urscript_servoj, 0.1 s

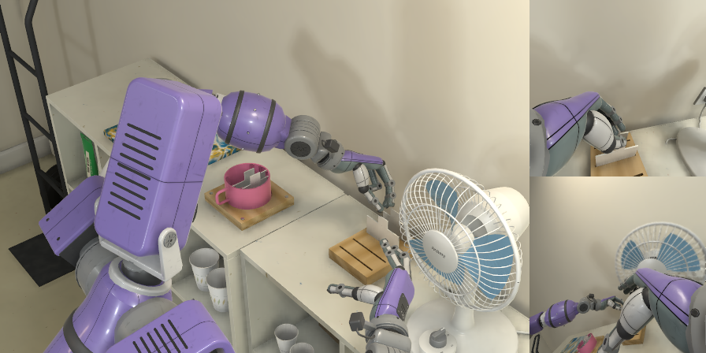R joints 43 52 10 131 -76 46 -133, 426 -133 1180, -4 98 -20, 95 10 28, 96, tips 15 -12 123, 21 106 124, 4 106 125, -13 107 122. L joints -32 138 48 88 -77 22 -115, 662 136 1043, 9 -60 -79, -99 -16 1, 8, tips 15 -35 125, 24 -58 125, 7 -58 125, -10 -40 66. Torso joints 402. Camera -196 -1050 2168, 36 73 -58, 88 -48 -5
servoj([0.7419, 0.9069, 0.1720, 2.2807, -1.3190, 0.7995, -2.3169]) # right
rq_move(0) # right
set_thumb([0.015, -0.012, 0.123]) # right
set_index([0.021, 0.106, 0.124]) # right
set_middle([0.004, 0.106, 0.125]) # right
set_ring([-0.013, 0.107, 0.122]) # right
servoj([-0.5549, 2.4125, 0.8458, 1.5439, -1.3404, 0.3757, -2.0034]) # left
rq_move(234) # left
set_thumb([0.015, -0.035, 0.125]) # left
set_index([0.024, -0.058, 0.125]) # left
set_middle([0.007, -0.058, 0.125]) # left
set_ring([-0.010, -0.040, 0.066]) # left
set_torso([0.402])

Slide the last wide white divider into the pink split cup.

servoj([0.7414, 0.9057, 0.1727, 2.2796, -1.3172, 0.8002, -2.3191]) # right
servoj([-0.5775, 2.4140, 0.8583, 1.5337, -1.3304, 0.3670, -2.0372]) # left
set_thumb([0.015, -0.036, 0.125]) # left
